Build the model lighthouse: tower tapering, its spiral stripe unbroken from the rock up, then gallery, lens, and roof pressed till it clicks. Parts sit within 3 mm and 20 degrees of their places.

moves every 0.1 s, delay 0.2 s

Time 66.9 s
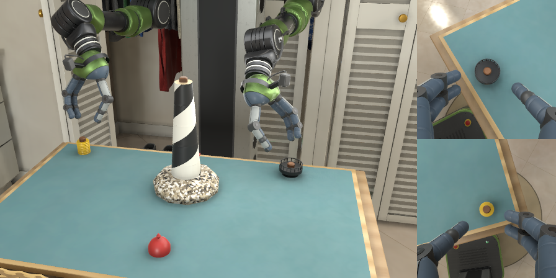C526 R424600491486594468408500539049t500466645i512533646m488533646e454556593 L539604466538582456424500435072t500545645i512456647m488456647e569545578

R500502500500501500500
hold
hold
hold
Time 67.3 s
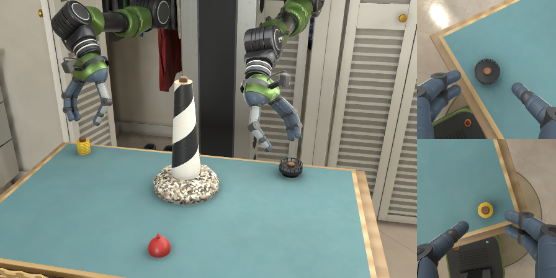C526 R424600491486594469409500541049t500466645i512533646m488533646e454556593 L539604466538582456424500435072t500545645i512456647m488456647e569545578

hold
hold
L500502500
R501501500
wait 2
R500501500
L500501500
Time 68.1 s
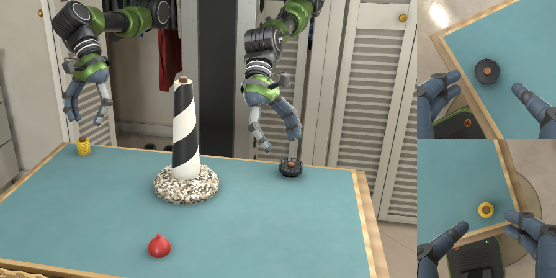C526 R424601491486594469409500541049t500466645i512533646m488533646e454556593 L539604466538582456424500435072t500545645i512456647m488456647e569545578

hold
L501503499
L503508496
L507515492
L510523488
L512527486t500495500i500505500m500505500
L512527487
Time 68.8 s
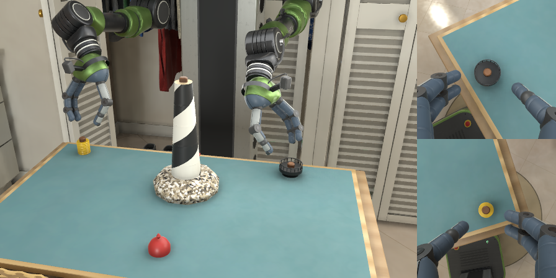C526 R424600491486594469409500541049t500466645i512533646m488533646e453556593 L539605465538582456424500435072t500545645i512456647m488456647e567545578

L510522489t500495500i500505500
L507516492t500495500i500505500m500505500
L504510495t500495500i500505500m500505500
L502506498t500495500i500505500m500505500
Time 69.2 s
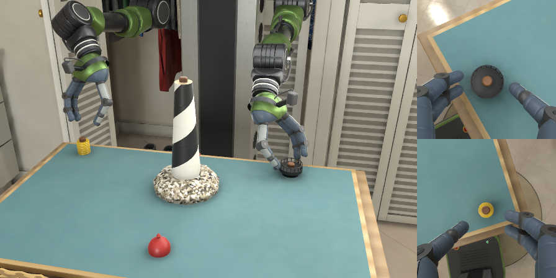C526 R424601491486594469409500541049t500466645i512533646m488533646e453556593 L543613461538582456424500435063t500540645i512461647m488460647e559548577

Lt500495500i500505500m500505500
Lt500495500i500505500m500505500
Lt500495500i500505500m500505500
Lt500495500i500505500m500506500
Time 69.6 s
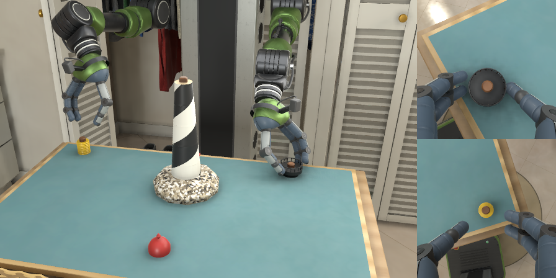C526 R424601491486594469409500541049t500466645i512533646m488533646e453556593 L544615460538582456424500435052t500535645i512466647m488465647e557548576

Lt500499500i500501500m500501500
Lt500495499i500504499m500505499
Lt500489497i500508498m500508498
L500499500t500486496i500510497m500511497
L500495500
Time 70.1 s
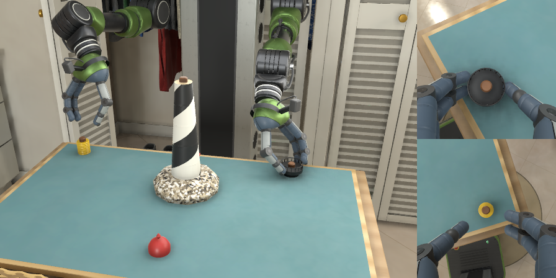C526 R424601491486594469409500541049t500466645i512533646m488533646e453556593 L544615460538582456424500435046t500532646i512469647m488469647e557548576

L497486498t500487497i500511498m500511498
L492473496
L485460492500501500500
L478450488
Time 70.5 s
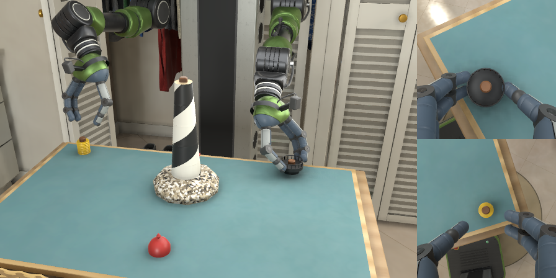C526 R424601491486594469409500541049t500466645i512533646m488533646e453556593 L544613460538582456424500435044t500530645i512470646m488469647e558548576

L472444484501502500500
L467443482501502500500
L464443481501502500500
L461445481501502500500
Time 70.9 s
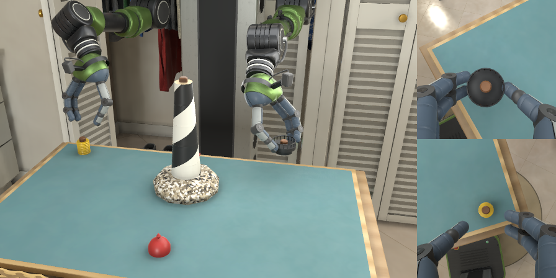C526 R424600491486594469409500541049t500466645i512533646m488533646e453556593 L537598456537582456423500436044t500530645i512470647m488469647e561549573

L460446480501502500500
L459446480501502500500
L458447479
L457448480501502500500
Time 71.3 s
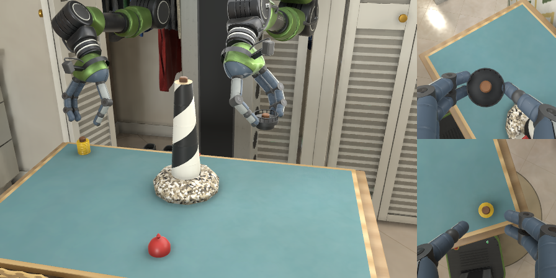C526 R424601491486594469409500541049t500466645i512533646m488533646e453556593 L525580450536582456422501438044t500530645i512470647m488469647e561555560

L456450480501502500500
L455451481
L457456484500502500500
L461463488500502500500
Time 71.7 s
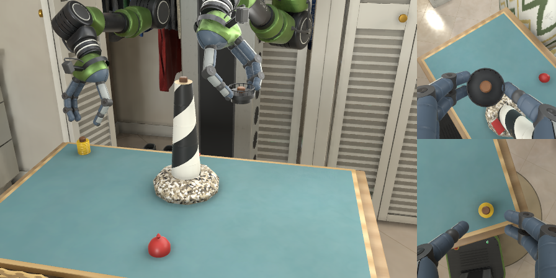C526 R424601491486594469409499541049t500466645i512533646m488533646e453556593 L512564443535583456421502439044t500530645i512470647m488469647e553559542

L467473493
L475482498
L483491501500501501500
L491496502
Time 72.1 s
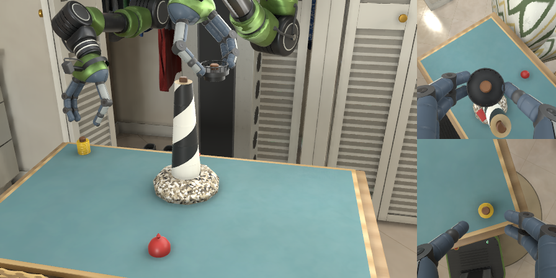C526 R424601491486594469409500541049t500466645i512533646m488533646e453556593 L499553439535583456419502441044t500530645i512470647m488469647e541560527

hold
hold
hold
L496501504
L492501507
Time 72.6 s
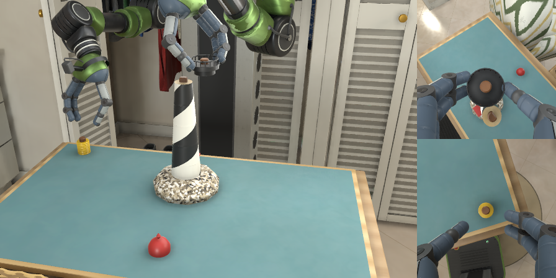C526 R424601491486594469409500541049t500466645i512533646m488533646e454556593 L496551439534583455419502441044t500530645i512470647m488469647e538559524

L486501511501500500500
L483501514
L481503515
L481505515
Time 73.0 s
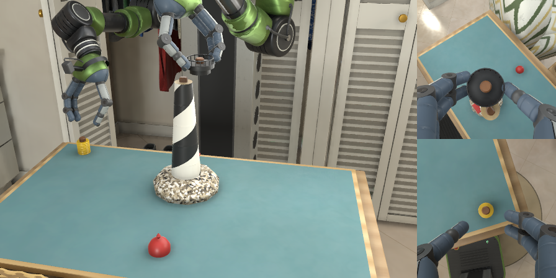C526 R424601491486594469409500541049t500466645i512533646m488533646e454556593 L493551441534583456419502441044t500530645i512470647m488469647e537559524

L484506512
L488506510
L493507507
L496508504
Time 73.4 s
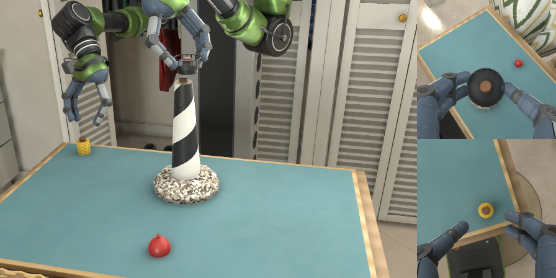C526 R424601491486594469409500541049t500466645i512533646m488533646e454556593 L488552445534583456419502441044t500530645i512470647m488469647e536559524

L498508502
L499508501
L500508501
L501509501
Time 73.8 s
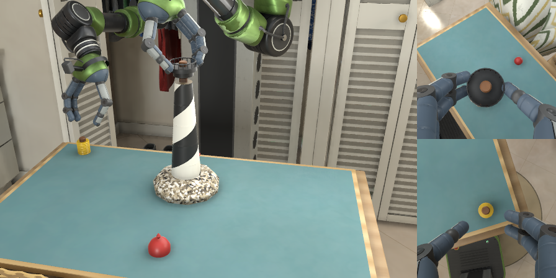C526 R424601491486594469409500541049t500466645i512533646m488533646e454556593 L486554446534583456419502441044t500530645i512470647m488469647e536559525

L501509501
L501508501500500500500
L501506501
hold
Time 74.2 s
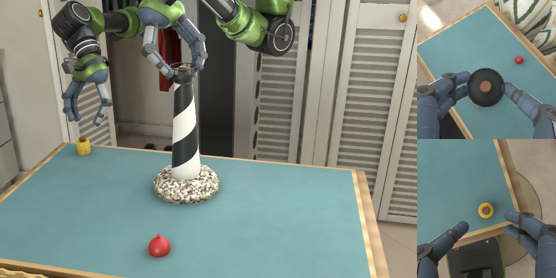C526 R424601491486594469409500541049t500466645i512533646m488533646e454556593 L486557446534583456419502441044t500530645i512470647m488469647e537559526

hold
hold
R499506498 Lt500494499i500506499m500506499
R499513496 Lt500501500i500501500m500501500
R497522493 Lt500502500i500498500m500498500
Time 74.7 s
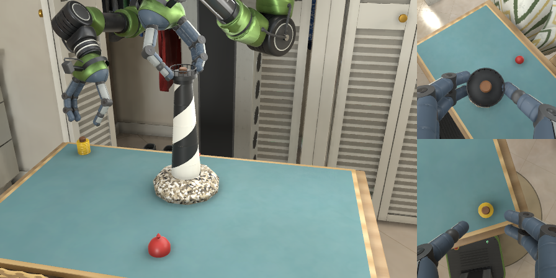C526 R424601491486594469409500541049t500466645i512533646m488533646e454556593 L486557446534583456419502441044t500530645i512470647m488469647e538559526

R496529490t500504500i500496500m500496500 L500502501t500502500i500497500m500497500
R496531490i500495500m500495500 Lt500503500i500496500m500496500
R497529491t500505500 L500500501t500508500i500492500m500493500
R498522494t500504500i500495500m500495500 L500498502t500511501i500489500m500490500
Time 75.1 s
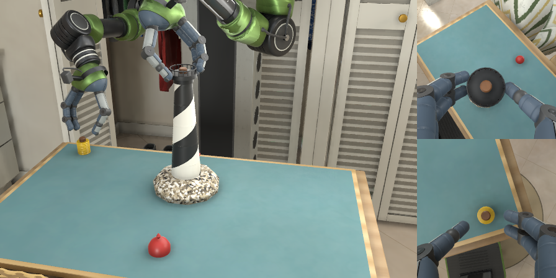C526 R423607489486594469409500541046t500468645i512531646m488531646e453556591 L486558446534583456419502441049t500533645i512467647m488467647e538559526

R499514496t500504500i500495500m500495500 L500495503
R500508499t500504500m500495500 L499488503
R500504500t500504500i500496500m500495500 L500482501t500502500
Rt500504500i500496500m500496500 L508477490503501503500
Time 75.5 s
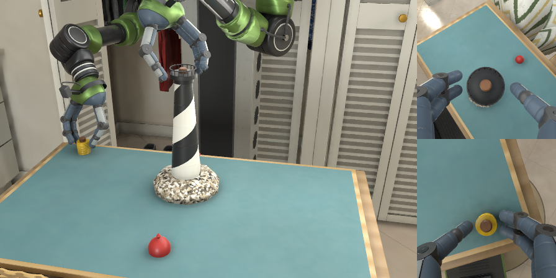C526 R422614486486594469409500541035t500473645i512525646m488525646e451557589 L486557447534583456419502441069t500543646i512457647m488458647e538559526

Rt500504500i500496500m500496500 L518479477506501505500
Rt500504500i500496500m500496500 L530490461509502509500
Rt500504500i500496500m500496500 L538503451512503511500t500496500i500504500m500504500
Rt500499500i500496500m500501500 L542517446514503513500t500488500i500512500m500512500
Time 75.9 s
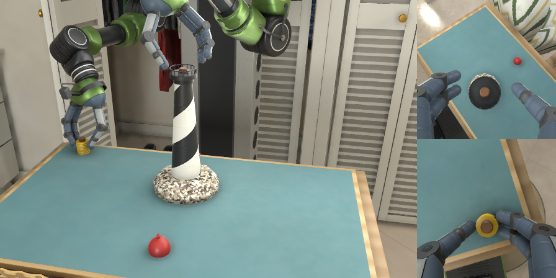C526 R422614486486594469409500541026t500478645i512521646m488521646e451557589 L488551443531586459419502442071t500545646i512456647m488457647e535559522

Rt500502499i500499499m500498499 L543527445514503513500t500499500i500501500m500501500
Rt500507498i500496499m500495499 L542535446514503513500t500495499i500504499m500504499
Rt500510497i500494498m500493498 L541539448514503513500t500496500i500504500m500504500
Rt500507498i500495499m500495499 L539543451514503514500t500495500i500505500m500505500
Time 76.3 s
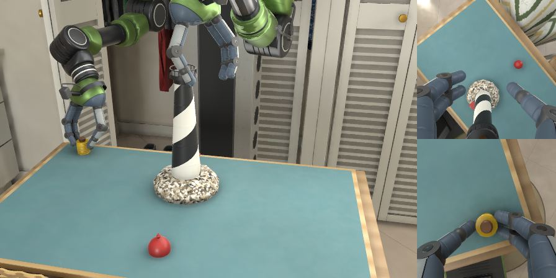C526 R422614486486594469409500541025t500478645i512520646m488520646e451557589 L500556427518594472417500445060t500539646i512462647m488462647e535557514

Rt500507498i500494498m500494498 L537544454514503513500t500496500i500505500m500505500
L532542460513503512500t500496500
L527537466511502510500t500492498i500506499m500506499
L520529476508502508500t500499500i500501500m500501500
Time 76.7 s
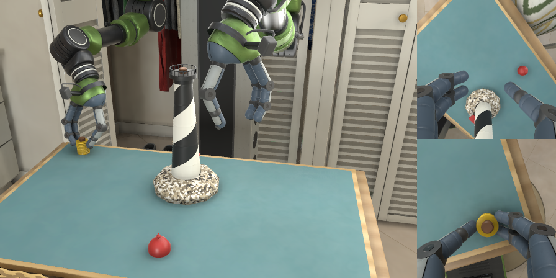C526 R422614486486594469409500541023t500480645i512519646m488519646e451557589 L512569411504599487415497447050t500534646i512467647m488467647e539555505

Rt500508498 L514521484505501505500t500502500
Ri500494498m500493498 L507512492503501503500
L503507497
Ri500493498
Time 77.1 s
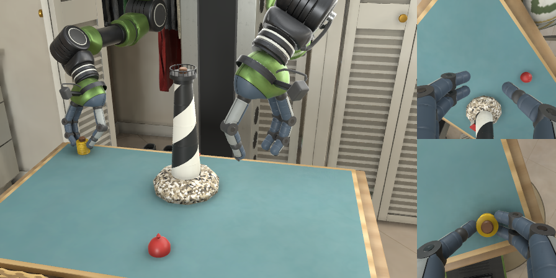C526 R422614486486594469409499541022t500480645i512519646m488519646e451557589 L518578404496600496414494449045t500531645i512469646m488469646e543553497

Rt500508497
hold
Rt500509497
Lm500499500
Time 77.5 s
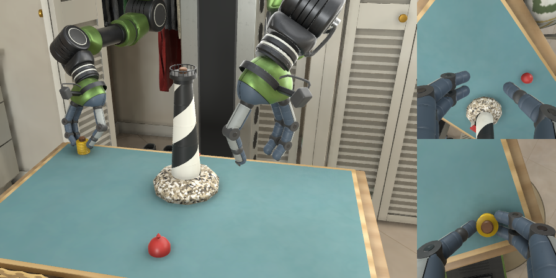C526 R422614486486594469409500541022t500480645i512519646m488519646e451557589 L518579403495600497414494449047t500532645i512469646m488469647e543552496

L500500501t500506502i500494502m500493502
Lt500516504i500484503m500483503
Lt500531503i500469502m500467502
Lt500536498i500468499m500466498
Lm500478497
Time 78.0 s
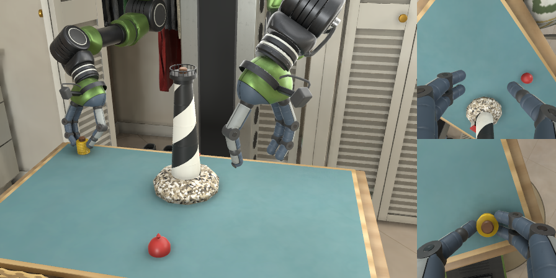C526 R422614486486594469409500541022t500480645i512519646m488519646e451557589 L518579403495600497414494449068t500543648i512458649m488458649e543552496

Li500487498m500487497
Li500492498
hold
R500500501 Lt500496500i500503499m500504500
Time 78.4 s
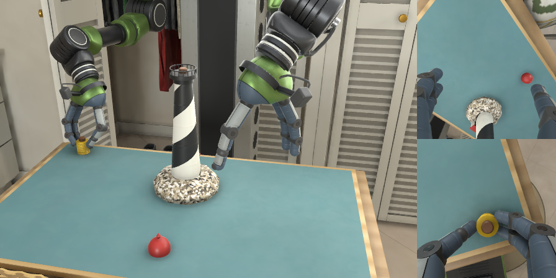C526 R422614486486594469409500541022t500480645i512519646m488519646e451557589 L518579403495600497414494449126t500574646i512429648m488428647e543552496

R501496500 Lt500488500i500511500m500512500
R502490500 Lt500488500i500512500m500512500
R507476496 Lt500489500i500511500m500510500
R514461493 Lt500489500i500511500m500511500
R523449488 Lt500489500i500511500m500511500
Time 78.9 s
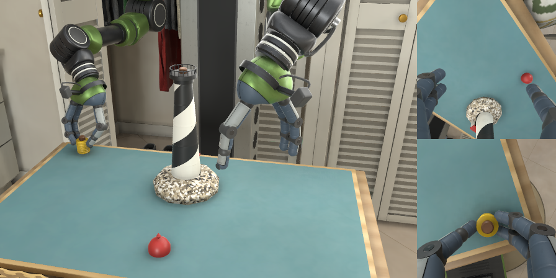C526 R422613486486594469409500541022t500480645i512519646m488519646e451557589 L518579403495600497414494449110t500564646i512437647m488437647e543552496

R530442484 Lt500489500i500511500m500511500
R536440480501500500500 Lt500489498i500511497m500511498
R539439478 Lt500489494i500511493m500511494
R542441477 Lt500488488i500512487m500512489
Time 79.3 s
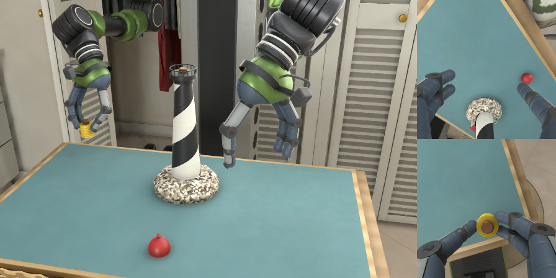C526 R428599483485594469409499541022t500480645i512519646m488519646e449557589 L518579403495600497414494449085t500551646i512450647m488449647e543552496

R544442476 Lt500490490i500507493m500509492
R545443475 Lt500497499i500502500m500502499
R546444475 Lt500499496i500502496m500501496
R547445474501500500500 Lt500497494i500504493m500503493
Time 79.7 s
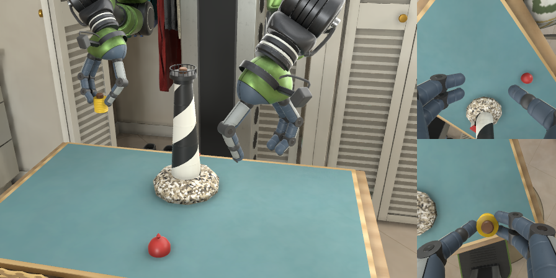C526 R440581476485594470409498541022t500480645i512519646m488519646e443559580 L518579403495600497414494449055t500537636i512465636m488464638e543552495

R548446474 Lt500497493i500503493m500503493
R548448473 Lt500499500i500499500m500500499
R548450474 Lt500496498i500502499m500503499
R544457475 Lt500498499i500501499m500501499
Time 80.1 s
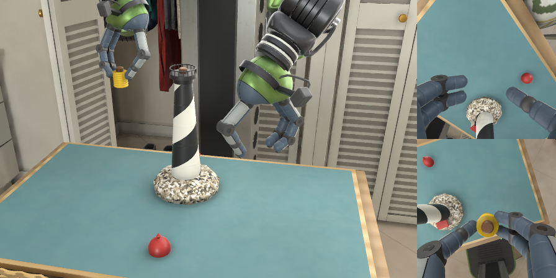C526 R455563467484594470409498541022t500480645i512519646m488519646e442560562 L518579403495600497414494449048t500533631i512468631m488468632e543552496

R539465478i500492497m500492497 Lt500496497i500504498m500504498
R531476483 Lt500502499i500500499m500500499
R523486488501499500500 Lt500502500i500499500
R513493493i500492498
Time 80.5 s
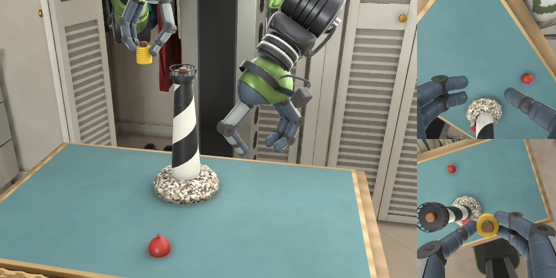C526 R469549459484594471409497541022t500480645i512519646m488519646e447556544 L518579403495600497414494449044t500530629i512469631m488469631e543552496

R506498497
R501500499499500499500
R500501501
hold
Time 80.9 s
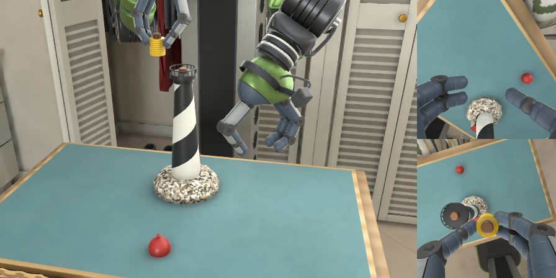C526 R475545455484595472409497540022t500480645i512519646m488519646e450554537 L518579403495600497414494449046t500532629i512469630m488469631e543552496

R500500502500500500500
hold
hold
R499501501
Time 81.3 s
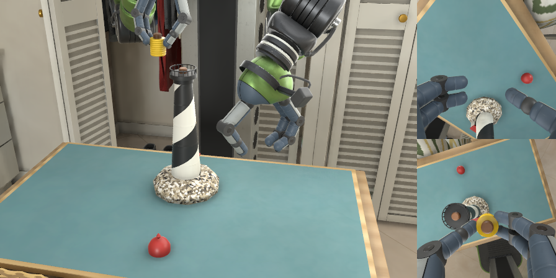C526 R475545455485595471409498541022t500480645i512519646m488519646e450554538 L518579403495600497414494449046t500532629i512469630m488469631e543552496

hold
R498501501 L499500501
R498501502
L499499501
hold
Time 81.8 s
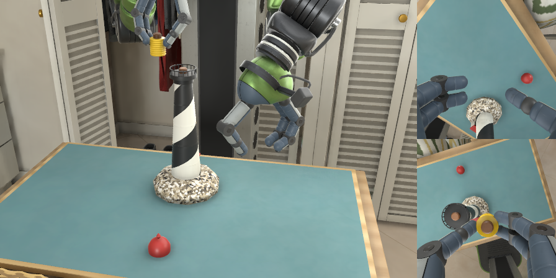C526 R475545455485595471409498540022t500480645i512519646m488519646e450554537 L518579403495600497414494449046t500532629i512469630m488469631e543552496

hold
hold
R504501498
R510501494
R517501488
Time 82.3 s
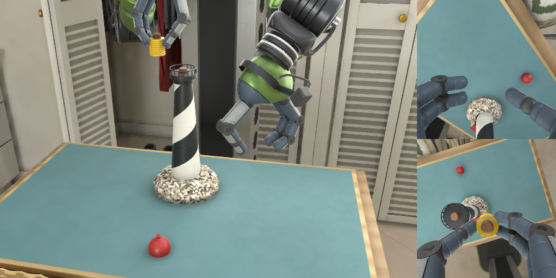C526 R475545455485595471409498540022t500480645i512519646m488519646e450554538 L518579403495600497414494449046t500532629i512469630m488469631e543552495

R522501485
R524502483500500499500
R524503484
R520505487
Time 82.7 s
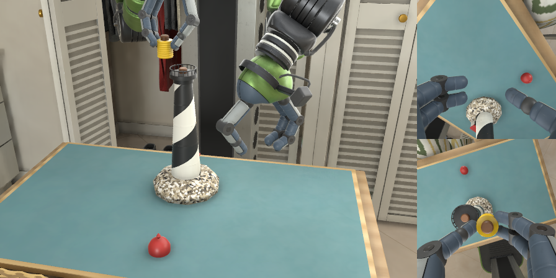C526 R480545452485595471409497540022t500480645i512519646m488519646e452553535 L518579403495600497414494449046t500532629i512469630m488469631e543552495

R515505490
R509506494
R506506497
R503507499
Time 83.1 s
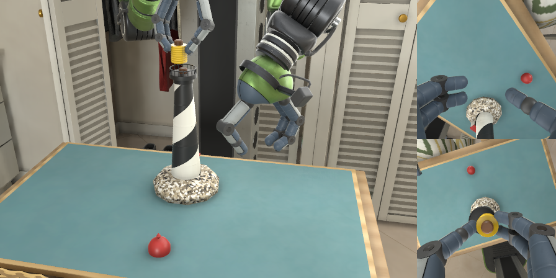C526 R486547447485595472409498541022t500480645i512519646m488519646e455551532 L518579403495600497414494449046t500532629i512469630m488469631e543552495

R501508501
R499508501
R499508501
R499508501
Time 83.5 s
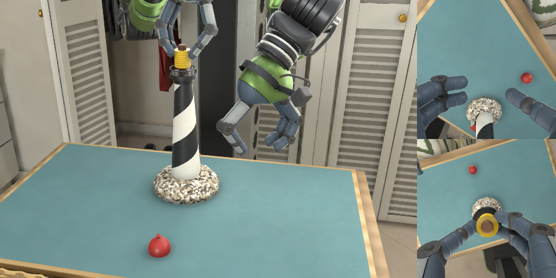C526 R487549446485595472409498541022t500480645i512519646m488519646e455551532 L518579403495600497414494449046t500532629i512469630m488469631e543552496

R499509502
hold
hold
hold
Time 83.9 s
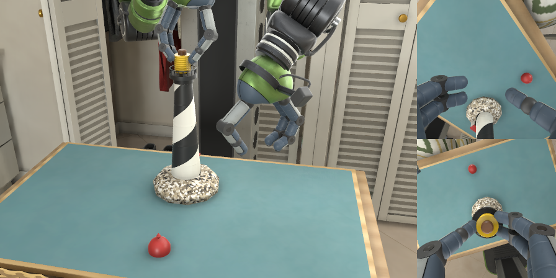C526 R487551446485595472409498541022t500480645i512519646m488519646e455552533 L518579403495600497414494449046t500532629i512469630m488469631e543552496

Rt500507498i500494498m500494498
Rt500502499i500498499m500498499
R500501501t500499500i500501500m500501500
Rt500498500i500502500m500502500
Rt500497500i500503500m500503500
Rt500496500i500504500m500504500
Rt500489500i500511500m500512500
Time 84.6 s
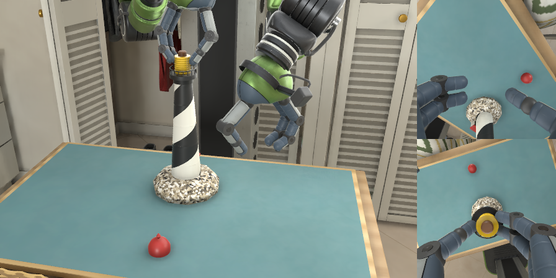C526 R487552446485595472409498541026t500478645i512521646m488521646e455552534 L518579403495600497414494449046t500532629i512469630m488469631e543552495

R499500501m500512500
Ri500508500m500512500
Rm500504500
hold
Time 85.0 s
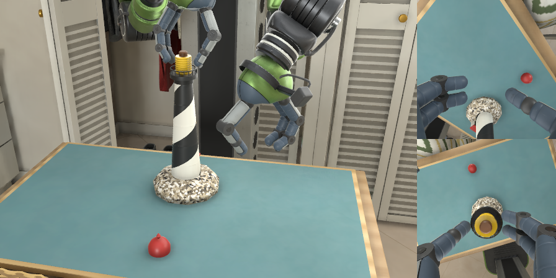C526 R487552446485595472409498541046t500468645i512530646m488531646e455552534 L518579403495600497414494449046t500532629i512469630m488469631e543552495

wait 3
R500500502 L498501502
R500498502 L493501501
R500495502 L486502499
R498489502 L473506496
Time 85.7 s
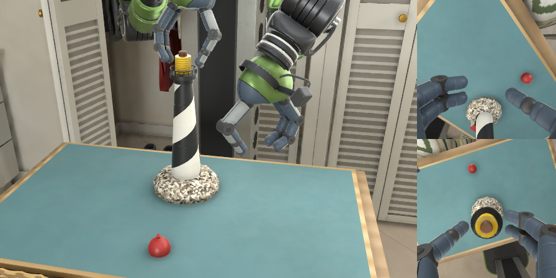C526 R487552446485595472409498541050t500466645i512533646m488534646e455552534 L518579403495600497414494449046t500532629i512469630m488469631e543552496

R495483501 L461513494
R483479496498500501500 L450520492
R470479490495499502500 L443526491
R454487486491498503500 L441530491
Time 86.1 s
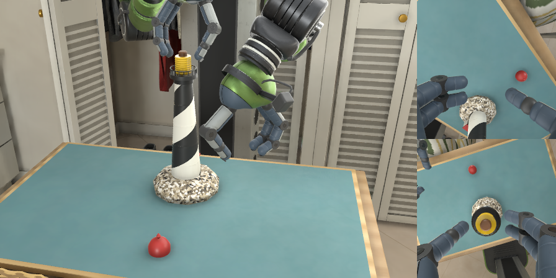C526 R487548446485595472409498541050t500466645i512533646m488534646e455552532 L510581401495600497414494449046t500532629i512469630m488469631e541552494

R442496485488497504500t500495500i500505500m500504500 L441534491
R434507489486497505500t500490500i500510500m500509500 L445537492
R431514494485497506500 L450539493
R430519501485497506500 L461539495
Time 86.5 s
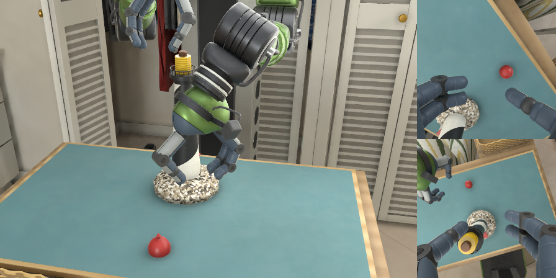C526 R473544442483591463408499539054t500464645i512535646m488535646e452552531 L492590398495600498414495449046t500532629i512469630m488469631e535550491

R431522508484497506500 L472536497
R434523515485497506500 L483530498
R438523521485498505500 L491522499
R446521524487498505500 L496514500
